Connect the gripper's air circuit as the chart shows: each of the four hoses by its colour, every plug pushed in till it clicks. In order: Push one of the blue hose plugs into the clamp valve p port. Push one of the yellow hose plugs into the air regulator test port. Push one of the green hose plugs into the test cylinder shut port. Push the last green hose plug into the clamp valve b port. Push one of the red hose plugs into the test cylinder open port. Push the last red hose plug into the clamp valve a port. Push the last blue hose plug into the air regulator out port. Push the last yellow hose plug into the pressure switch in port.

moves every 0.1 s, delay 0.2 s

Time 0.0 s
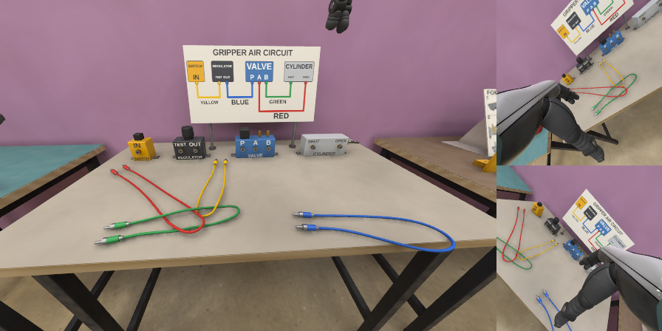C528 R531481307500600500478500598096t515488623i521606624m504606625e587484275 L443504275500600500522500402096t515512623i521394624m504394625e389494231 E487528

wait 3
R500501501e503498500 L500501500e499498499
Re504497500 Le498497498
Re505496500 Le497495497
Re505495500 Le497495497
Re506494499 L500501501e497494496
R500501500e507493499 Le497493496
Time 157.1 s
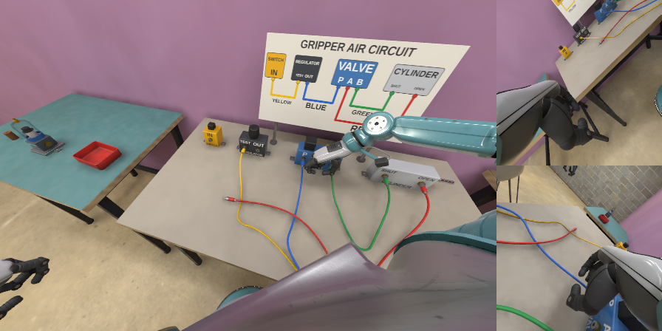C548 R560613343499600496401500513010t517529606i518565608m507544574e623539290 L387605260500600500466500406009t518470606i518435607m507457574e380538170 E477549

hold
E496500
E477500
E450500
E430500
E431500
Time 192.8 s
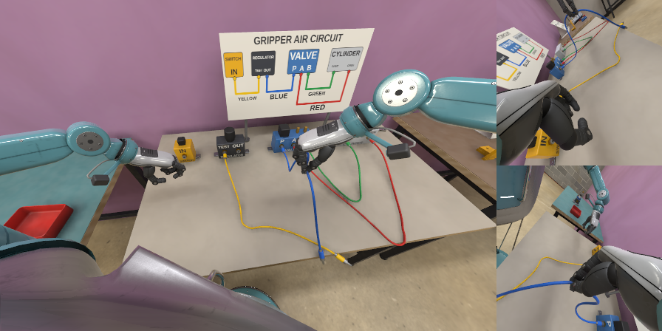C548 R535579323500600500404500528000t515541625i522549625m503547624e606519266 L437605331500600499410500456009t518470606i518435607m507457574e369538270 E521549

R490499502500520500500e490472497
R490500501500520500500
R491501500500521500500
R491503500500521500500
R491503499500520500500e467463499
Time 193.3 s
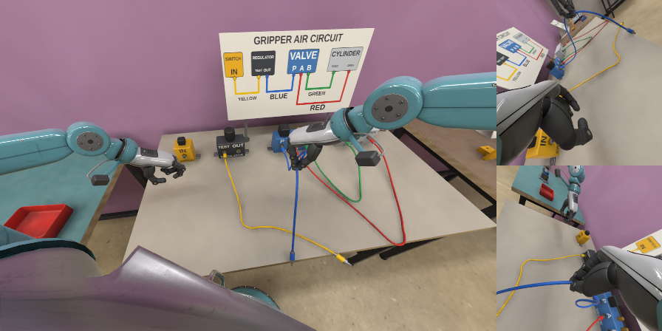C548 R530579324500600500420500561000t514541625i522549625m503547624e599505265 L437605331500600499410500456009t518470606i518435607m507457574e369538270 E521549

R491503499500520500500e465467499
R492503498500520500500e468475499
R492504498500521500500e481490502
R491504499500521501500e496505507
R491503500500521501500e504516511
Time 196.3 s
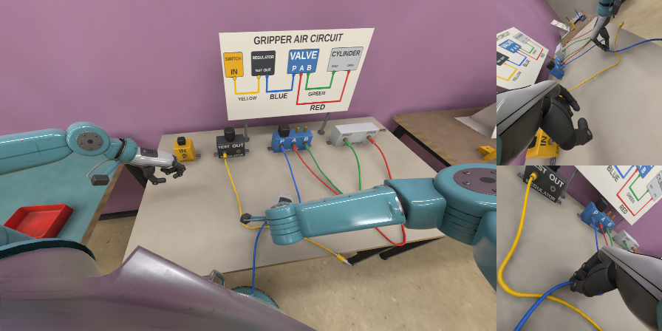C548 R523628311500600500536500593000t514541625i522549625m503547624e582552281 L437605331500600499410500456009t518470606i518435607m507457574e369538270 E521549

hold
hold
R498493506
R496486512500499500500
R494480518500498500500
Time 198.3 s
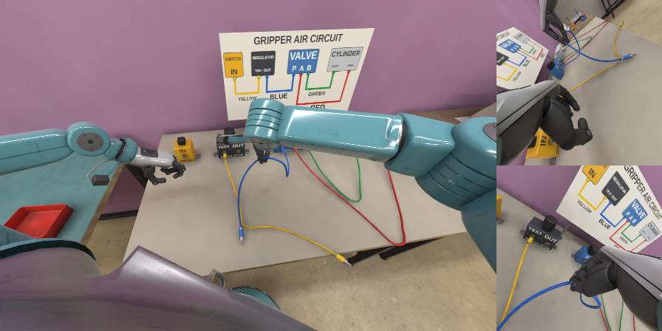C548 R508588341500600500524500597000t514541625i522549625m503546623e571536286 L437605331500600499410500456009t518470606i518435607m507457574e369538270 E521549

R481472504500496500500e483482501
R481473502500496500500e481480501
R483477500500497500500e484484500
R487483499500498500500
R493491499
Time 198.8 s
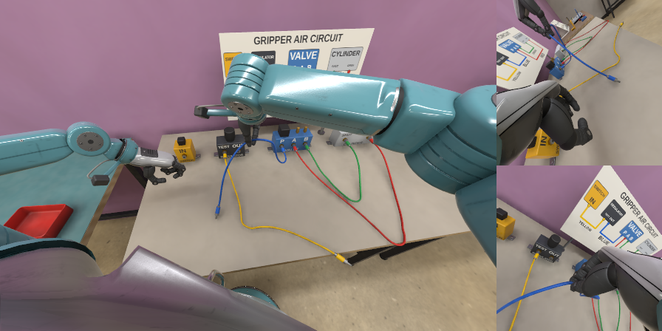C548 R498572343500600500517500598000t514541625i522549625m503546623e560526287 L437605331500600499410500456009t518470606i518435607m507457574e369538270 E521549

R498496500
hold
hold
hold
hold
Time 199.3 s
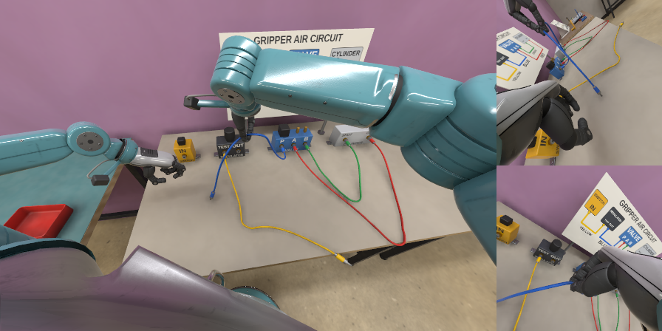C548 R496570343500600500517500599000t514541625i522549625m503546623e559525287 L437605331500600499410500456009t518470606i518435607m507457574e369538270 E521549

hold
R498497506500502500500
R496494512500505500500
R494491515500507500500
R493491516500507500500
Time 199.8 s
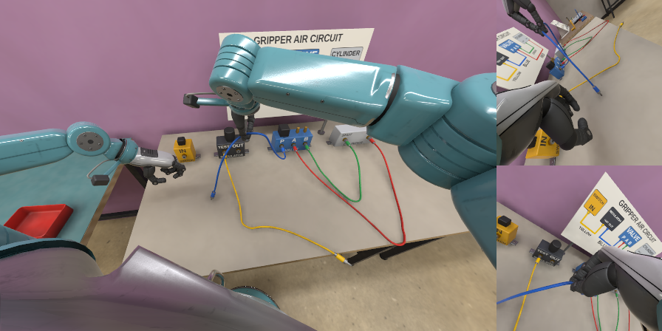C548 R496569345500600500520500598000t514541625i522549625m503546623e556525287 L437605331500600499410500456009t518470606i518435607m507457574e369538270 E521549

R494491517500507500500
R495494514501507500500e477489496
R499503506501506500500e490490497
R503513498501505500500
R505520492500504500500
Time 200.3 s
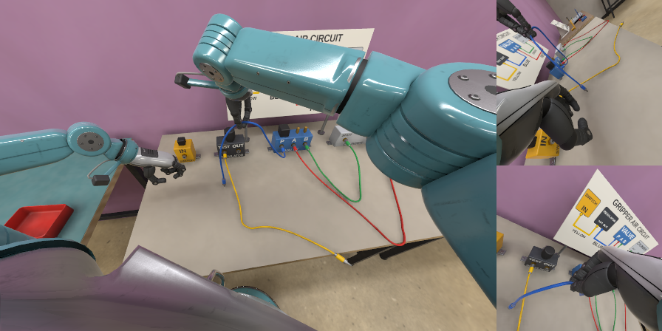C548 R493567352500600500532500595000t514541625i522549625m503546623e545522285 L437605331500600499410500456009t518470606i518435607m507457574e370538271 E521549

R506521490500504500500
R506522488500503500500
R507522488500502500500e514519504
R509521488500502500500e516518503
R510522488500502500500e515515502
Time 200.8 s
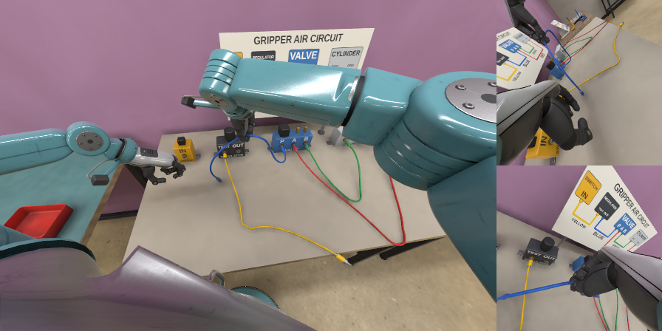C548 R496576348500600500537500593000t514542624i522549625m503546623e549525286 L437605331500600499410500456009t518470606i518435607m507457574e369538270 E521549

R512523486500502500500e516518502
R513525484499502500500e518522501
R516525483
R517525483500501500500e522521498
R517525484500501500500e520525497
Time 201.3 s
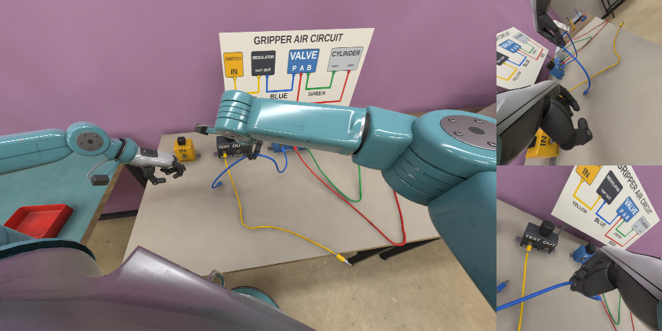C548 R503589339500600500540500592000t514542624i522549625m503546623e560537287 L437605330500600499410500456009t518470606i518435607m507457574e369538270 E521549

R516526485500501500500e518524496
R516527486e517527494
R515528486499501500500e516527493
R515529487
R514529489
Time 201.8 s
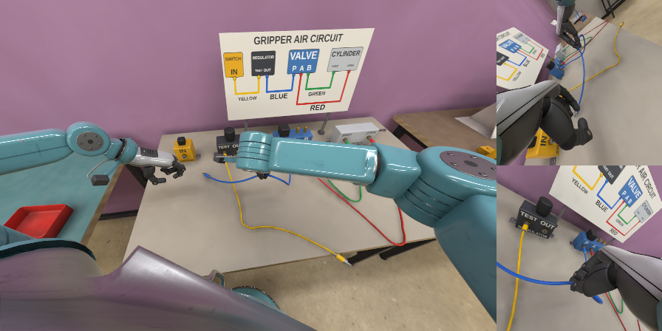C548 R511604332500600500542500591000t514542624i522549625m503546623e570550285 L437605331500600499410500456009t518470606i518435607m507457574e369538270 E521549

R513529491
R513531491
R513531491
R513530491
R511526492e507510494
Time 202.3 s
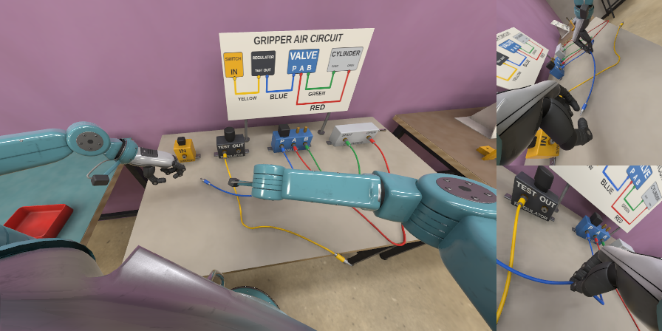C548 R518619326500600500542500591000t514542624i522549625m503546623e577559281 L437605331500600499410500456009t518470606i518435607m507457574e369538270 E521549

R508520494
R504510497
R502504499
hold
hold
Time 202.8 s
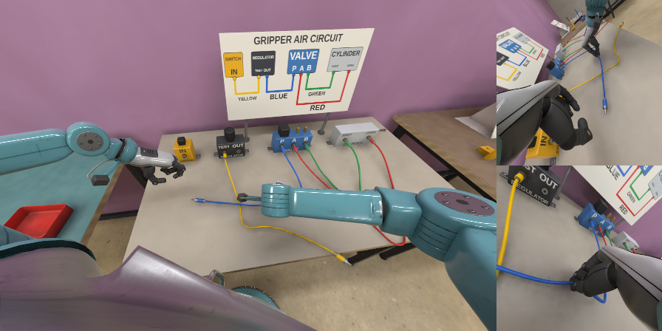C548 R522628324500600500542500591000t514542624i522549625m503545623e580563279 L437605331500600499410500456009t518470606i518435607m507457574e369538270 E521549

hold
hold
hold
hold
hold
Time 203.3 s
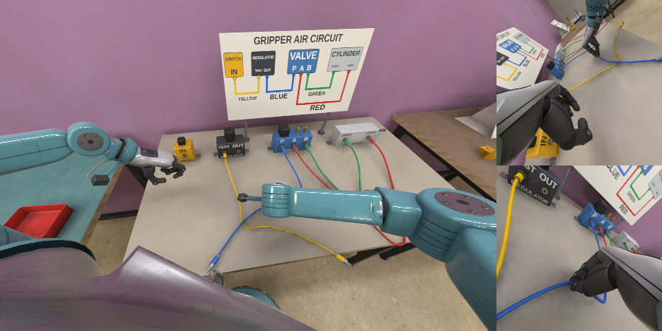C548 R522628324500600500542500591000t514542624i522549625m503545623e580563279 L437605331500600499410500456009t518470606i518435607m507457574e369538270 E521549

hold
hold
hold
R499492505500497500500
R499484510500494500500
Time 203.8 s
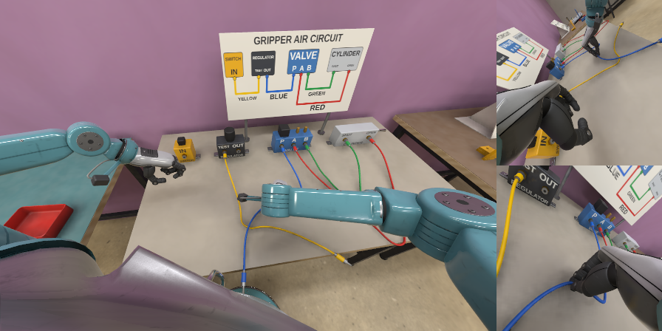C548 R522628324500600500542500591000t514542624i522549625m503545623e580563279 L437605331500600499410500456009t518470606i518435607m507457574e369538270 E521549

R498476515500491500500
R498471518500489500500
R498467521501487500500e506475505
R498466521500486500500
R498466520500486500500
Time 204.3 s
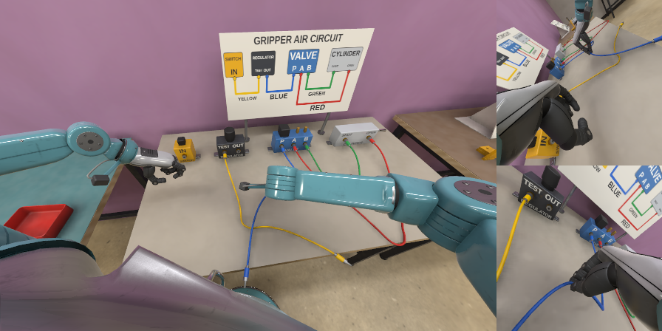C548 R521617331500600500529500596000t514542624i522549625m503545623e582557280 L437605331500600499410500456009t518470606i518435607m507457574e369538270 E521549

R498466520500487500500
R498466519500486500500
R498466518500484500500
R497467515500482500500e505479500
R497468512500481500500e505480499
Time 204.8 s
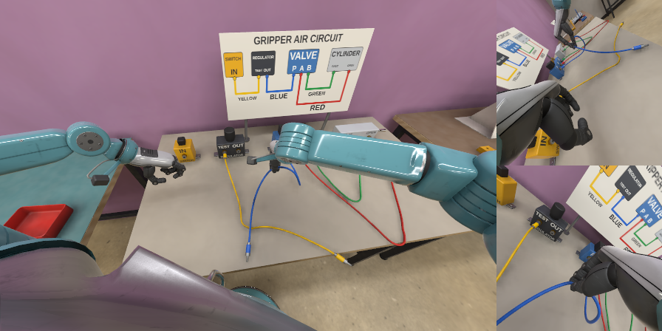C548 R520597342500600500500500600000t514542624i522549625m503545623e584544282 L437605331500600499410500456009t518470606i518435607m507457574e369538270 E521549

R497470509501481500500e504484499
R497473506501481500500e505487498
R498475503500481500500
R498476501499481501500
R497477500500481501500
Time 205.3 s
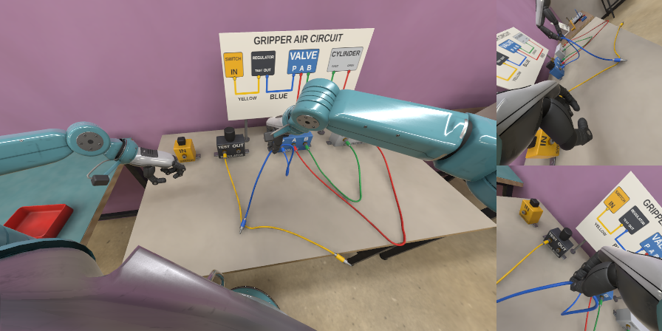C548 R518582346501600500466500594000t514542624i522549625m503545623e587535281 L437605331500600499410500456009t518470606i518435607m507457574e369538270 E521549

R497478500500480500500
R497478500500480500500
R497478500500480500500
R497480499500481500500
R497481498500481500500
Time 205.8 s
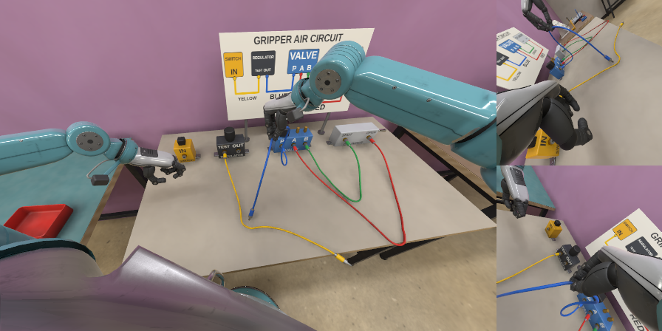C548 R517570346500600500435500576000t514542624i522549625m503545623e587532281 L437605331500600499410500456009t518470606i518435607m507457574e369538270 E521549

R497485498500480500500
R497489497500480499500
R497494496500480499500
R497497495500481500500
R496500494500481500500
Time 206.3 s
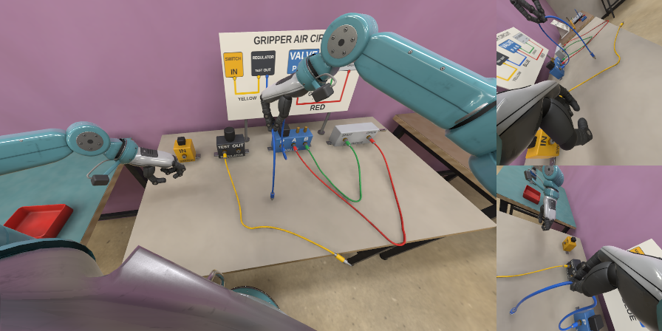C548 R515563345500600501412500548000t514542625i522549625m503545623e582532282 L437605331500600499410500456009t518470606i518435607m507457574e369538270 E521549

R497501494500481500500
R496501494500480500500
R497502494499480500500
R496502494499480499500e484495503
R496502494500481499500e486489503
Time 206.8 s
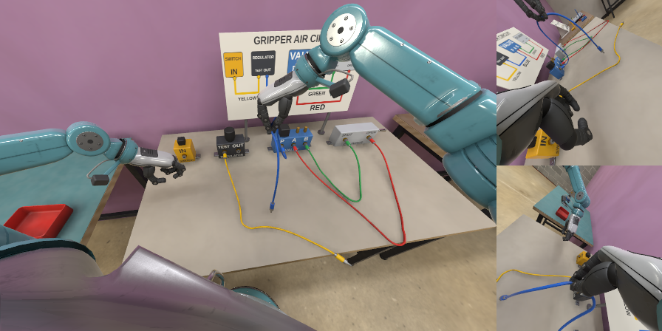C548 R513564341500600500401500515000t515541625i522549625m503545623e576534285 L437605331500600499410500456009t518470606i518435607m507457574e369538270 E521549

R497501494500481500500e486488502
R497501494500480500500e483487502
R497501494500480500500e481487502
R496501493500481499500e479489502
R496502493500481499500e477495502
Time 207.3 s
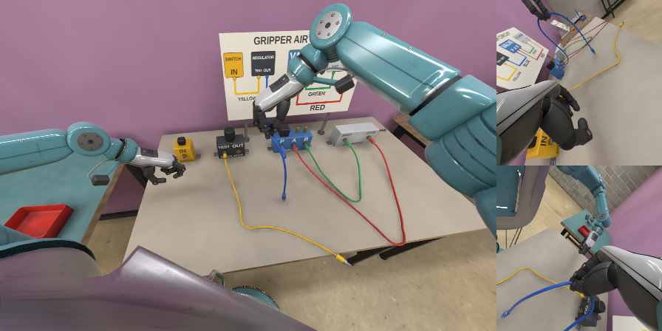C548 R512565338500600500402500479000t515541625i522549625m503545623e568528286 L437605331500600499410500456009t518470606i518435607m507457574e369538270 E521549

R496504492500480500500e476499502
R495511489500481500500
R494518485500482500500
R493526482500485499500
R493531481500489499500
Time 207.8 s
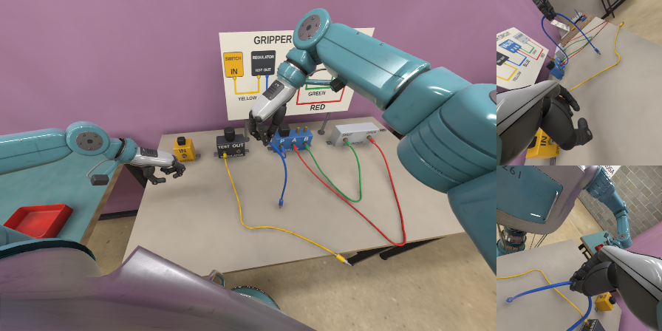C548 R509569333500600500415500447000t515541625i522549625m503545623e559529287 L437605330500600499410500456009t518470606i518435607m507457574e369538270 E521549

R493533481500493500500
R494533481500495500500
R494534482500495500500e511518498
R494535483500496500500e509517498
R495535484499497501500e507519498
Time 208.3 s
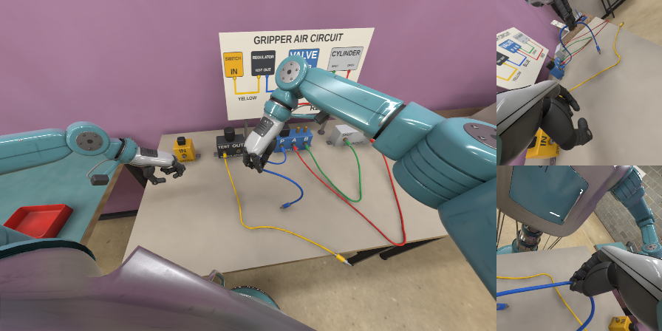C548 R506586323501600501424501435000t515541625i522549625m503545623e565539287 L437605331500600499410500456009t518470606i518435607m507457574e369538270 E521549

R496536486499497501500e505523497
R496536488500498500500e503524496
R497537489500499500500e502523496
R497537490e501521496
R498538490e500520495
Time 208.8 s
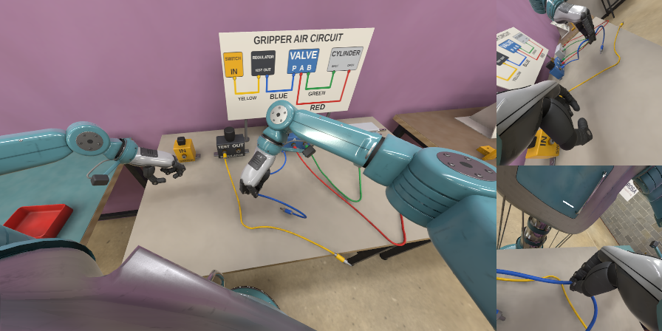C548 R503605316500600500427500432000t515541625i522549625m503545622e567550285 L437605331500600499410500456009t518470606i518435607m507457574e369538270 E521549

R498538491e499520495
R498536491m501496498
R497531493
R498523495e496519494
R499512497e498513495
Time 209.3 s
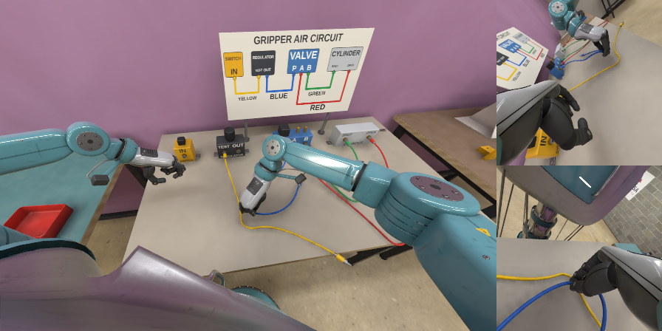C548 R502624311500600500427500432000t515541625i522549625m504542621e566561283 L437605330500600499410500456009t518470606i518435607m507457574e369538270 E521549

R500504499
hold
R500500500
hold
hold
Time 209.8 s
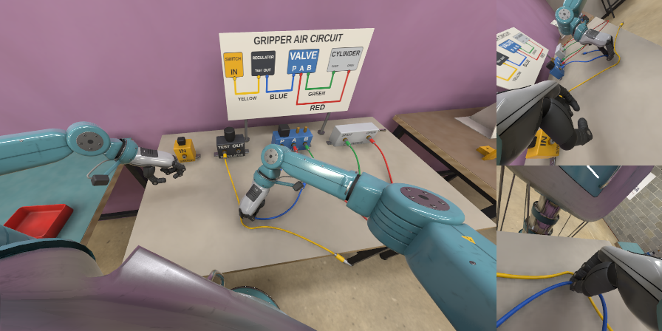C548 R502628310500600500427500432000t515541625i522549625m504542621e566564282 L437605331500600499410500456009t518470606i518435607m507457574e369538270 E521549

hold
hold
hold
hold
hold
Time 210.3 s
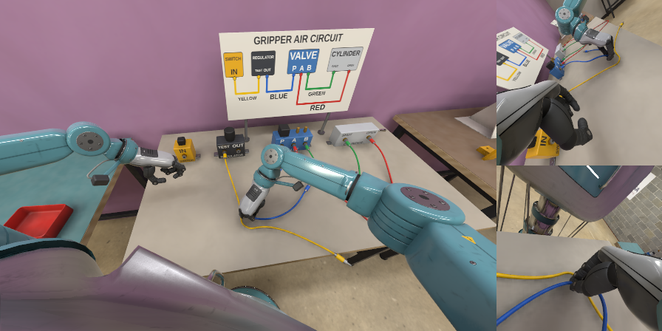C548 R502628310500600500427500432000t515541625i522549625m504542621e566564282 L437605331500600499410500456009t518470606i518435607m507457574e369538270 E521549

hold
hold
hold
hold
hold
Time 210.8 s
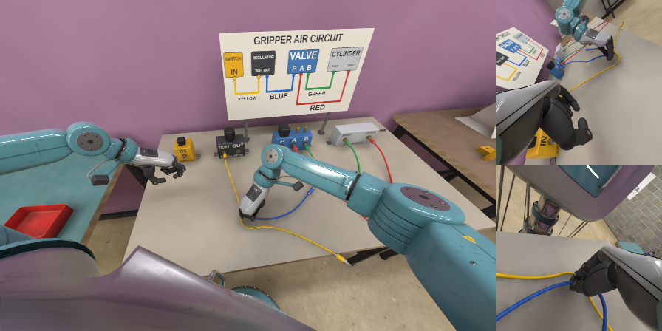C548 R502628310500600500427500432000t515541625i522549625m504542621e566564282 L437605331500600499410500456009t518470606i518435607m507457574e369538270 E521549

hold
hold
hold
hold
hold
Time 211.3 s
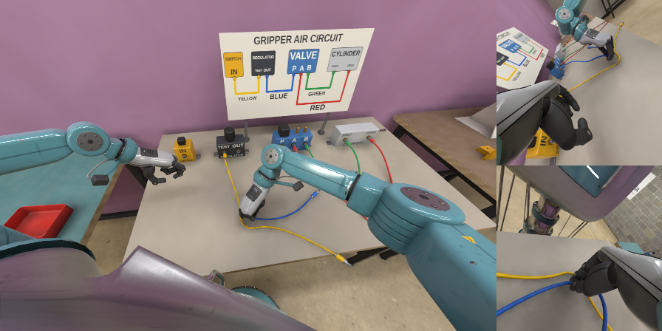C548 R502628310500600500427500432000t515541625i522549625m504542621e566564282 L437605331500600499410500456009t518470606i518435607m507457574e369538270 E521549

hold
hold
hold
hold
hold
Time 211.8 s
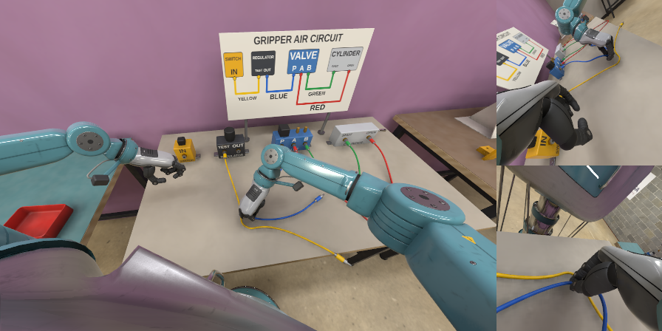C548 R502628310500600500427500432000t515541625i522549625m504542621e566564282 L437605331500600499410500456009t518470606i518435607m507457574e369538270 E521549

hold
hold
hold
hold
hold
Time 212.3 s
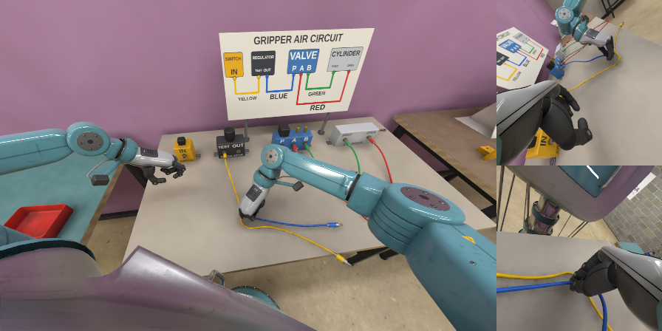C548 R502628310500600500427500432000t515541625i522549625m504542621e566564282 L437605331500600499410500456009t518470606i518435607m507457574e369538270 E521549

hold
hold
hold
hold
hold
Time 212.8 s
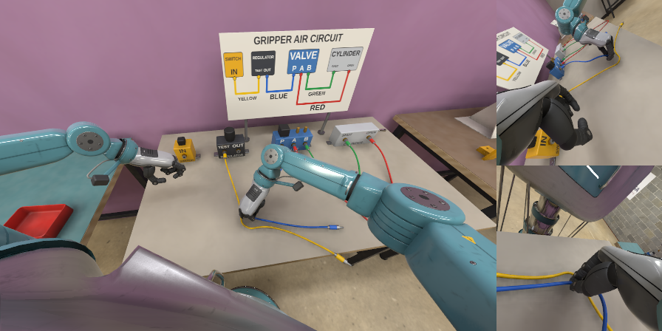C548 R502628310500600500427500432000t515541625i522549625m504542621e566564282 L437605331500600499410500456009t518470606i518435607m507457574e369538270 E521549

hold
hold
hold
hold
hold
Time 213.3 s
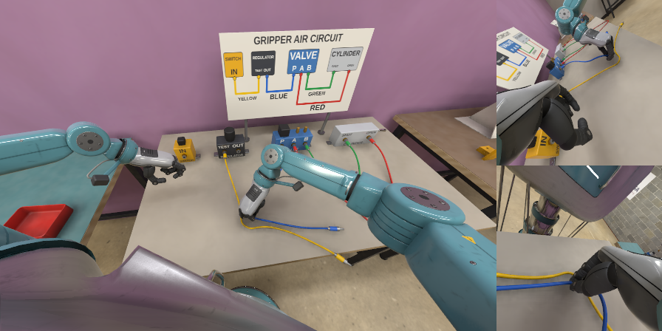C548 R502628310500600500427500432000t515541625i522549625m504542621e566564282 L437605331500600499410500456009t518470606i518435607m507457574e369538270 E521549

hold
hold
hold
hold
hold
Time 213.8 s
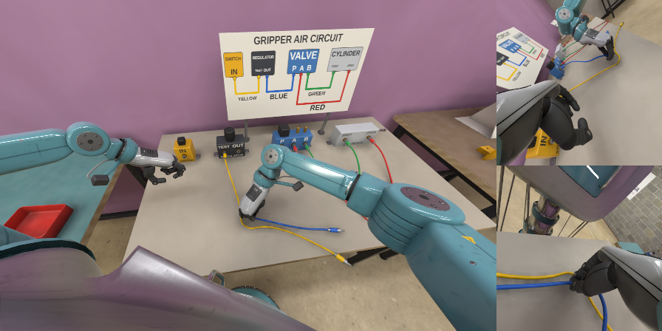C548 R502628310500600500427500432000t515541625i522549625m504542621e566564282 L437605331500600499410500456009t518470606i518435607m507457574e369538270 E521549

hold
hold
hold
hold
hold
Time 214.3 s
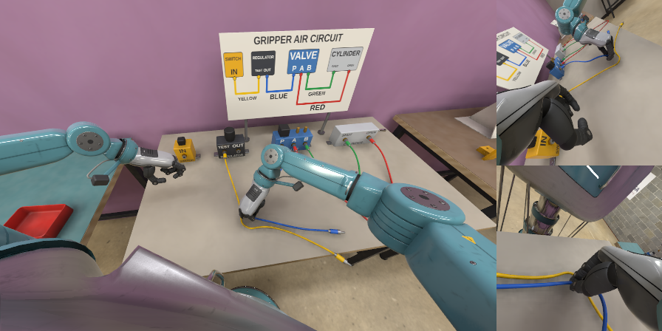C548 R502628310500600500427500432000t515541625i522549625m504541621e566564282 L437605331500600499410500456009t518470606i518435607m507457574e369538270 E521549

hold
hold
hold
hold
hold
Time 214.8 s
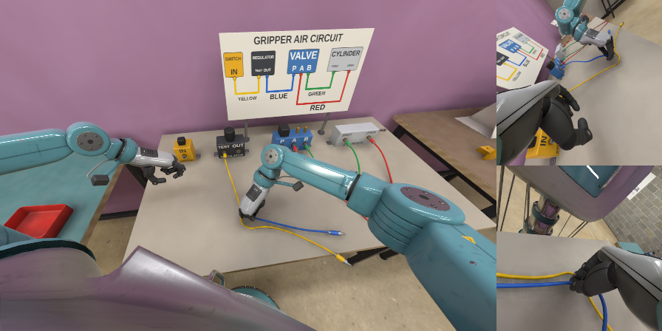C548 R502628310500600500427500432000t515541625i522549625m504541621e566564282 L437605331500600499410500456009t518470606i518435607m507457574e369538270 E521549

hold
hold
hold
Rt504527487i497484492m500502500
Rt501502497i499505500m499520505
